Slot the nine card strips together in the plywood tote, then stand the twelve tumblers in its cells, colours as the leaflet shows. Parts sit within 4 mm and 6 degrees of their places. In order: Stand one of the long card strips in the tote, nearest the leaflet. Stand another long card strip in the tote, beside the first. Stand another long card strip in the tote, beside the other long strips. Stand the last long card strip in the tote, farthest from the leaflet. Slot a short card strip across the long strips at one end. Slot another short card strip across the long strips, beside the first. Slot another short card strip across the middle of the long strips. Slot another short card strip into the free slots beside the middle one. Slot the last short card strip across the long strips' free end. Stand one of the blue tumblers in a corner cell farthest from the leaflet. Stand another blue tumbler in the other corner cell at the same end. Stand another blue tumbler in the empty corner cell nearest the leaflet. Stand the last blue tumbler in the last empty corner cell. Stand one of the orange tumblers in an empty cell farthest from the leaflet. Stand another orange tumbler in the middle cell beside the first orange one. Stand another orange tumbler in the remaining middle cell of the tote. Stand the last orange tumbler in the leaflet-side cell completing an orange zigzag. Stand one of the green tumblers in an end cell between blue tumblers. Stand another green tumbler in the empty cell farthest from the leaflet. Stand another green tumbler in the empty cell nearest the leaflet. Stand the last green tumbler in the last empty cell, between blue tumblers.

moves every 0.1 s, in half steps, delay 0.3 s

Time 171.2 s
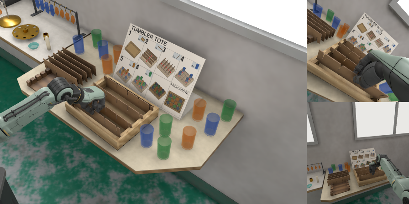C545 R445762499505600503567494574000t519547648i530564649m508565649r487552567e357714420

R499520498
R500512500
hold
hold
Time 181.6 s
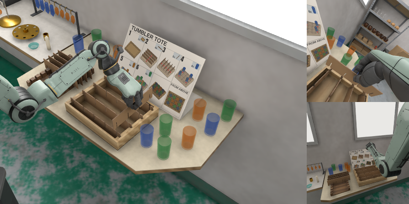C545 R487747495508600502578495437000t519548649i530566650m508565650r486552567e393706452

hold
hold
hold
R499512502
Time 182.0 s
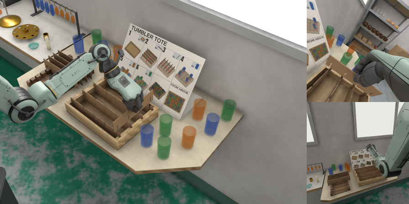C545 R487748495508600501577494437000t519548649i530566650m508565650r486552567e393706452

R499522502498502501500
R499526502
R501524502t500511496i499493497m500494498
R500522500
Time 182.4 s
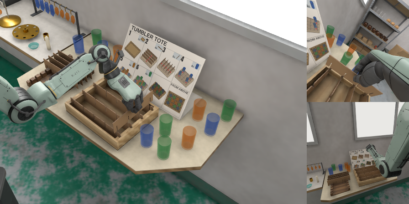C545 R486751495508600500577494436000t519548649i530566650m508565650r486552567e393706452

R499520498
R497514497
R497510497
R500510500
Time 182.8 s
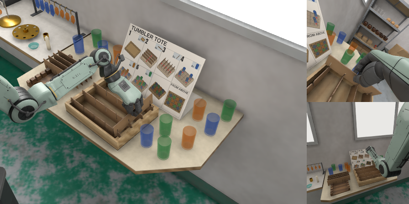C545 R487756495508600500577494436000t519548649i530565649m508565650r486552567e393706452

R503514503497500503500
R504520505495500504500
R503526503497500503500
R501534504
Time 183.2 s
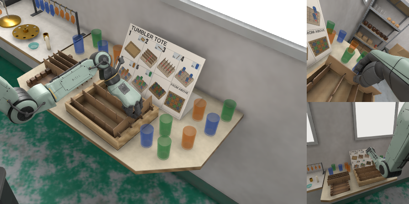C545 R486759495507600499577494436000t519548649i530565649m508565650r486552567e393705453

R503534503
R501526502t502512496i499495498
R498524501
R500512500
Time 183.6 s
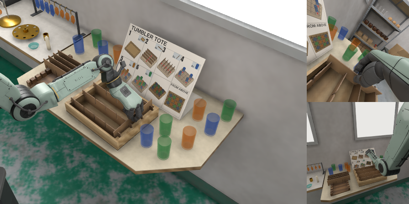C545 R487765495506600497577494436000t517548648i530565649m508565650r486552567e395705454

hold
Rt504512496i499494498
hold
hold
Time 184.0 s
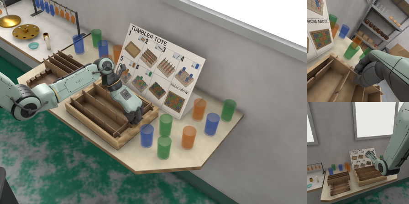C545 R487768495505600497577494437000t518548648i530566649m508565650r486552567e395705454

R500486500
R500472500
R500466500
R500466500
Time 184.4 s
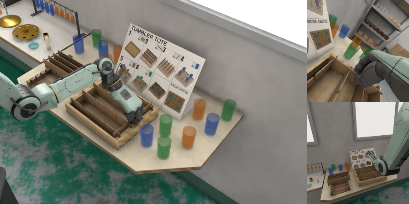C545 R487767495506600498577494437000t518548648i530566649m508565650r486552567e395705454

R500466500498500501500
R500466500
R501466502
R500468500
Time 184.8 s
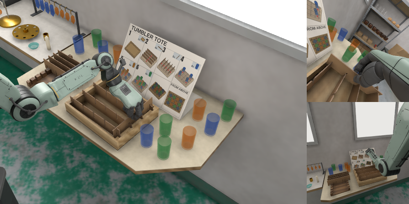C545 R487759495505600497577494437000t518548648i530566649m508565650r486552567e395705454

R500468500t505512497m499494497
R500474500
R500486500
hold
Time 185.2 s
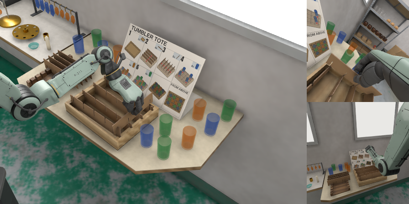C545 R487752495506600497577494437000t518548648i530566649m508565650r486552567e395705454

hold
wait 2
R500506500497498503500
R501512502493496504500
R501520502
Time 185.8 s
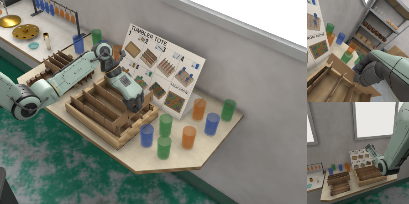C545 R487750495505600497577494437000t519548649i531566650m507565650r486552567e395704455

R500524500
R500524500
R499522498
R499516496
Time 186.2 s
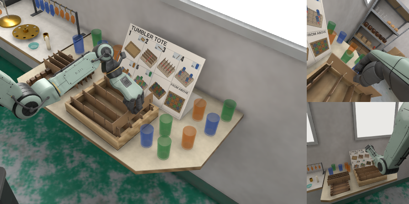C545 R487754496503600494578493438000t519548649i531566650m507565650r486552567e396704455

R499510496
R500510500498500501500
R501516502497500503500
R502526506495500505500
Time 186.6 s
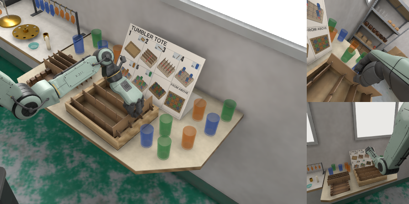C545 R487758495504600494578493438000t519548649i531566650m507565650r486552567e396704455

R504536505
R503538503498500501500
R500532500
R500516500
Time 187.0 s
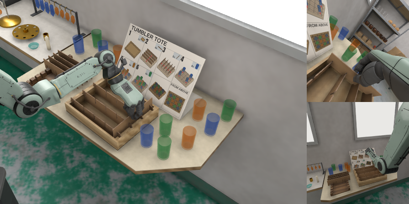C545 R487763496501600491578494438000t519548649i531566650m507565650r486552567e398703457

hold
hold
hold
hold
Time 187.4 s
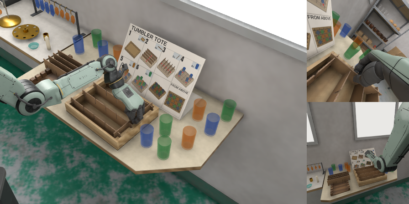C545 R487768496501600490578493438000t519548649i531566649m507565650r486552567e398702458

Rt503506498i499497499m500497498
Rt500501500i501500500m500499500
Rt500499500i500501500m500501500
hold
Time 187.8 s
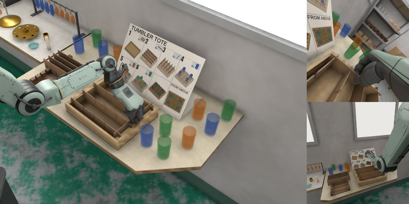C545 R487768496501600491578493438000t519548649i530566649m507565650r486552567e398702458

Rt500500499i500502500m500501500
Rt500499500i500502500m500502500
Rt501495500i500507501m500505500r500500501
Rt501493500i500509501m500505500r500498505
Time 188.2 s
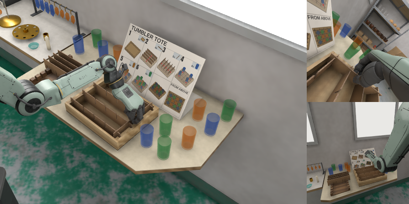C545 R487768496501600491578493438002t518545649i530566649m507566650r486552567e398702458

Rt501496500i500510501r501497508
Ri501509501r501497508
R498484501501498502500i501507501m501501500r500499506
R495454504r500499504
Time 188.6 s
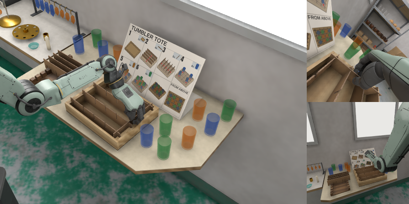C545 R487768496501600491578493438013t519540649i530573649m507571650r486550572e398702458

R481436522500490500500i500498501r500500503
R460440549501478502500i500494500
R442458566501468502500i500493500
R436476576501464502500
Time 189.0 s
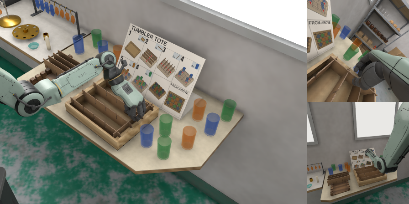C545 R486761497501600491580494440017t520540649i531579650m508572650r486548578e397703457

R433492579501464502500
R433498581501464504500
R435500579503462503500
R435500579503462503500
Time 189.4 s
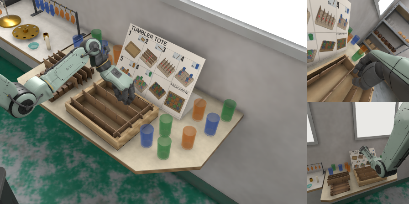C545 R472753514502600492593495464013t520540649i531572650m508572650r487549580e389705458

R433500579503464503500
R435500579503464503500
R435500579503462503500
R435500579503464503500
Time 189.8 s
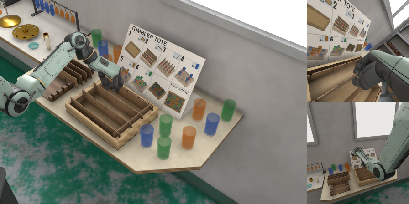C545 R458753532503600493600497492013t520540649i531572650m508572650r487549580e383706460

R435500579503464503500
R435500579503464503500
R435500579505462503500
R435500579505462503500
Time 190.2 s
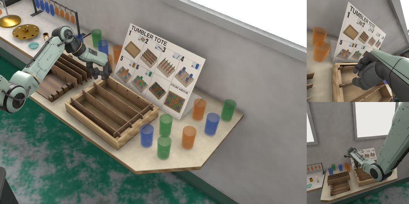C545 R445753548502600495599499517013t520540649i531572650m508572650r487549580e380705462

R435500579503464503500
R437498580503464503500
R437502580503462503500
R435506579505462503500
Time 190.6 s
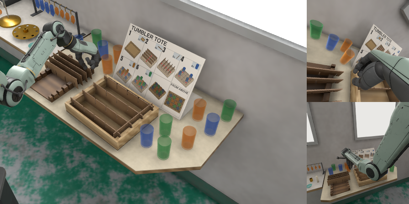C545 R428753568502600497588500547013t520540649i531572650m508572650r487549580e377703469

R440514573504466501500
R444526568502470501500
R460536551503476503500
R480538526
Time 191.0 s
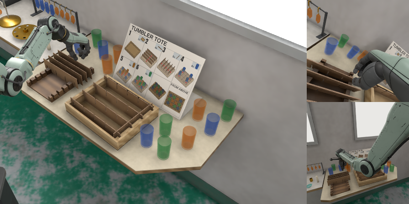C545 R415755585501600499572500570013t520540649i531572650m508572650r487549580e376699478

R494530508502496501500
hold
hold
hold
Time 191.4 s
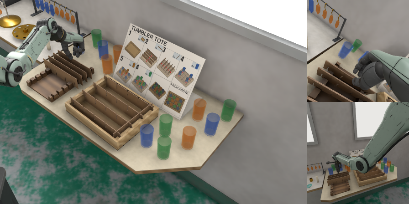C545 R409762592500600499563500577013t520540649i531572650m508572650r487549580e376695483

R500502500
hold
hold
hold
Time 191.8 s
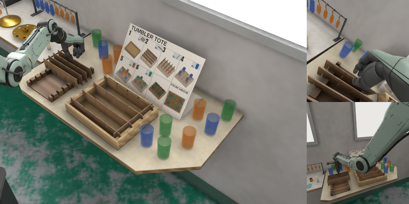C545 R409763592500600500563500577013t520540649i531572650m508572650r487549580e376695482

R500512500
R499526502500498500500
R499528502
R500522500
R499512498
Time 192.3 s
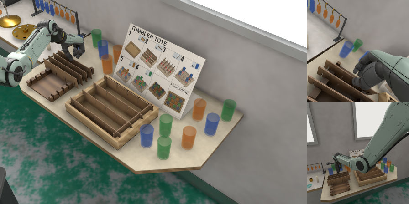C545 R409765592500600500563500578013t520540649i531572650m508572650r487549580e376695483

hold
hold
Rt500505500i500495500m500496500
Rt500506500i500494500m500494500
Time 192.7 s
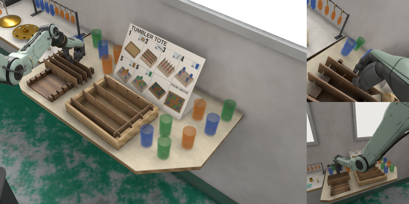C545 R409769593500600500563500578013t520540649i531572650m508572650r487549580e376695483

Rt500506499i500493499m500494499
R500500500t500506499i500494499m500494499
R500492500t500502500i500499500m500499500
R500478500t500505498i499498499m499498499r500500499
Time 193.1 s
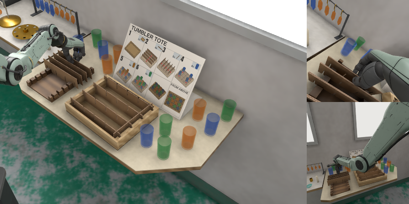C545 R408769593500600500563500578004t520544649i531567651m508568650r487549580e376695483

R500460500t501511496i498495498m499497498r500500496
R500438500t501513495i498494497m499495497
R500424500r500500496
R500418500i499494498m500494498r500500497
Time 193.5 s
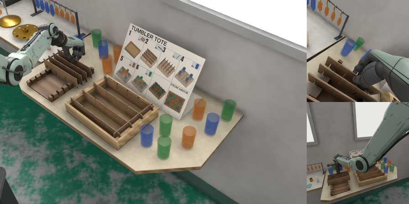C545 R408765592500600500563500578000t520546649i531565650m508565650r487549579e376695482

R501424502r500500497
R501438502t501511497i499493498r500501497
R500460500
R500482500m499495497r500501497
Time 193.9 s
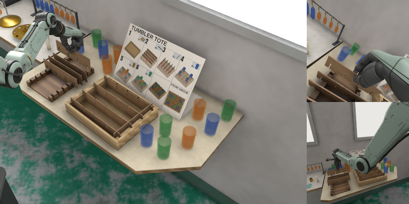C545 R408748592500600501563499578000t519548648i531565650m508565650r487549574e376696482

hold
Rr500501497
hold
R509498489500506500500
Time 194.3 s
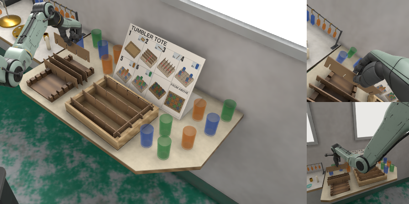C545 R408741592500600500563500578000t519547649i531564650m508565650r487550571e376695482

R523498471500516500500
R536500450501526498500
R545502439501532498500
R550502434501536498500
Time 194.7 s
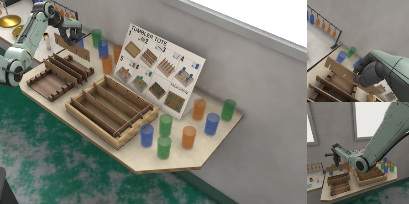C545 R410741591500600500565500576000t519547649i531564650m508565650r487551568e376696481

R550500434499536498500
R550502434499536498500
R550500434499536498500
R550500434499536498500
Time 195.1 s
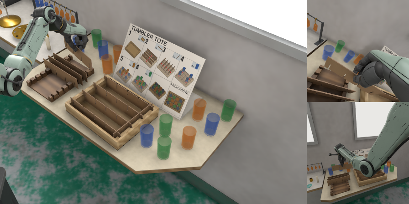C545 R420741577502600502582498557000t519547649i531564650m508565650r487551568e376701473

R550500434499536498500
R550502434499536498500
R551500436499536498500
R552500433499538498500
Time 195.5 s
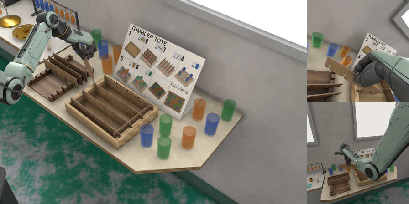C545 R431741562503600502595497532000t519547649i531564650m508565650r487551568e377704467

R550500434499538498500
R550502434499536496500
R550500434499536496500
R550500434499536498500
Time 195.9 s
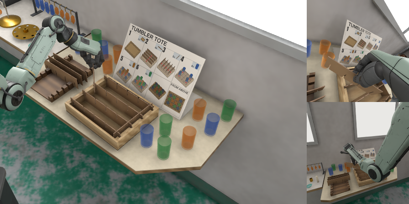C545 R443741547504600502600496504000t519547649i531564650m508565650r487551568e379705463

R551500436499536498500
R552500433499536498500
R550500434501536498500
R551500436501536498500
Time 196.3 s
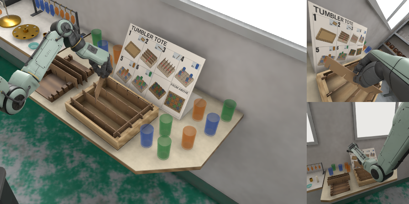C545 R454741533506600501597494477000t519547649i531564650m508565650r487551568e382706460

R550502434499536498500
R549506436499536498500
R544516442499532498500
R534524457499524498500
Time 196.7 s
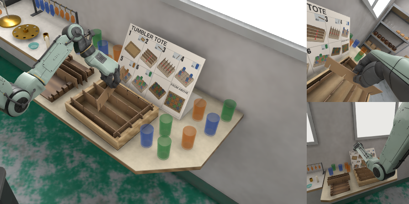C545 R465741518508600501587493451000t519547649i531564650m508565650r487551568e387705459

R519530478499512498500
R505526495498504499500
R499512498
hold
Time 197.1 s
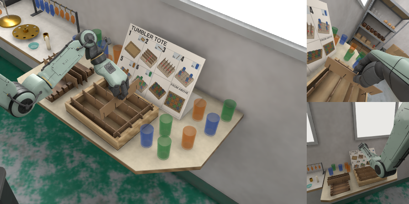C545 R474746507508600499574493433000t519547649i531564650m508565650r487551568e390705458

hold
R500500500
hold
hold
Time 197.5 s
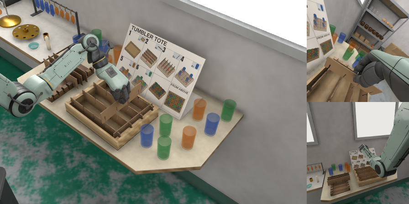C545 R474748506509600498574492433000t519547649i531564650m508565650r487551568e390705458

hold
hold
R500512500502502499500
R500522500504502501500
R500526500
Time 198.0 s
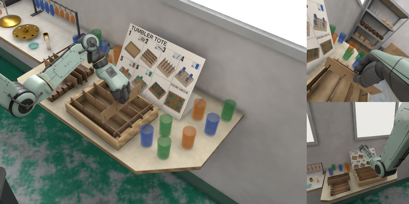C545 R474748506509600498574492433000t519547649i531564650m508565650r487551568e390705458

R500524500
R500524500
R498522501
R498514499
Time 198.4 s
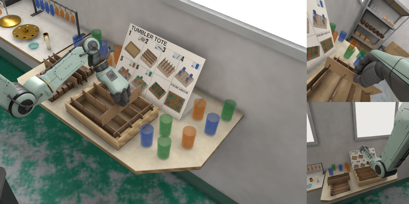C545 R474753506508600500573494432000t519547649i531564650m508565650r487551568e390705457

R497508497
R499510498498500501500
R502514501497500503500
R504520505497500503500
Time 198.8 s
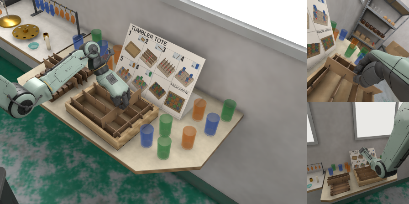C545 R474757506509600500573494432000t519547649i531564650m508565650r487551568e389705457

R504526505497500503500
R501530504
R500528500
R499524498500500500500
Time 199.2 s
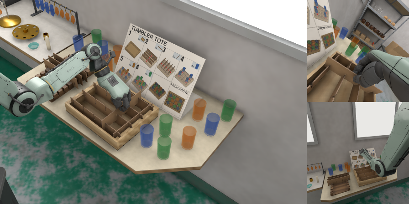C545 R474762507506600497573493432000t519547649i531564650m508565650r487551568e391704459

R500520500
R500512500
hold
hold
